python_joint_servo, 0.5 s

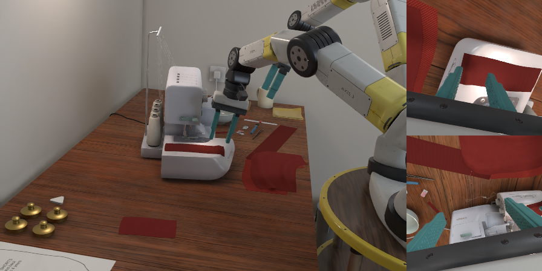R joints 65 25 12 91 10 49 -74, 462 -612 246, 33 7 -94, -20 98 0, 110. L joints -43 70 13 51 -31 65 -17, 595 -363 137, 19 4 -98, 96 19 19, 45. Camera 435 1094 682, 14 -93 -35, -98 -17 7
right.servo_j([1.139, 0.438, 0.209, 1.592, 0.182, 0.858, -1.290])
right.gripper.move(0.110)
left.servo_j([-0.759, 1.213, 0.226, 0.883, -0.541, 1.134, -0.292])
left.gripper.move(0.045)

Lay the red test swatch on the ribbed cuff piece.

left.servo_j([-0.615, 1.005, 0.279, 1.197, -0.556, 1.052, -0.323])
left.gripper.move(0.022)
